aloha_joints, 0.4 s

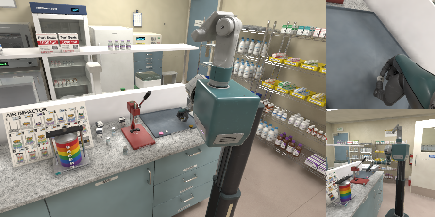R joints -46 15 77 82 68 -53 -34, -30 -655 22, 0 0 -100, 65 -76 0, 5, tips 18 31 107, 18 59 108, 6 44 71, -10 41 63, -21 39 57. Torso joints 891. Base. Camera 370 620 789, -17 -88 -45, -99 16 5
[-0.796, 0.254, 1.338, 1.429, 1.180, -0.918, -0.596, 0.05, 0.018, 0.031, 0.107, 0.018, 0.059, 0.108, 0.006, 0.044, 0.071, -0.010, 0.041, 0.063, -0.021, 0.039, 0.057, 0.891, 0.000, 0.000, 0.000]

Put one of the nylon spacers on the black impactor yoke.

[-0.795, 0.251, 1.333, 1.445, 1.164, -0.918, -0.577, 0.03, 0.018, 0.032, 0.106, 0.018, 0.056, 0.107, 0.006, 0.044, 0.071, -0.010, 0.041, 0.063, -0.021, 0.039, 0.057, 0.891, 0.029, 0.010, -0.001]
